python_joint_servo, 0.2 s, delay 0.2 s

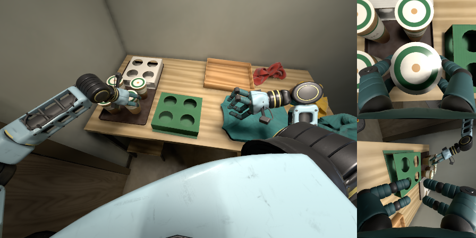R joints -30 19 54 134 104 -98 -56, 300 -301 1000, 44 76 -48, 29 39 87, 22, tips 19 -19 109, 19 19 109, -19 19 109, -19 -19 109. L joints 67 37 -77 103 56 -68 124, 546 61 924, 43 -26 -87, -53 -85 -1, 75, tips 19 45 131, 19 -47 131, -19 -41 131, -19 40 131. Torso joints 704. Base. Camera 115 -25 1387, 46 -18 -87, -37 -93 0
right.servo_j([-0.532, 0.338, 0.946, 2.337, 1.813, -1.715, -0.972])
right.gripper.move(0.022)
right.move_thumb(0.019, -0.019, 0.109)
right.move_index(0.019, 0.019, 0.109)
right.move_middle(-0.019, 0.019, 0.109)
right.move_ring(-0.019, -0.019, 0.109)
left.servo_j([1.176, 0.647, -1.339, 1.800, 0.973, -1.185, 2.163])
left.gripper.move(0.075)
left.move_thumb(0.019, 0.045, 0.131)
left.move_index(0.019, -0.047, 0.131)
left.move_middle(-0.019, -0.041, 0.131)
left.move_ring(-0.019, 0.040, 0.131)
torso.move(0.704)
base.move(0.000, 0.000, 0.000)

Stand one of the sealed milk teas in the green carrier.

right.servo_j([-0.533, 0.336, 0.945, 2.336, 1.811, -1.715, -0.976])
left.servo_j([1.277, 0.521, -1.328, 1.918, 0.986, -1.372, 2.359])
left.gripper.move(0.061)
left.move_thumb(0.018, 0.034, 0.131)
left.move_index(0.019, -0.031, 0.131)
left.move_middle(-0.019, -0.025, 0.130)
left.move_ring(-0.019, 0.027, 0.130)
torso.move(0.705)
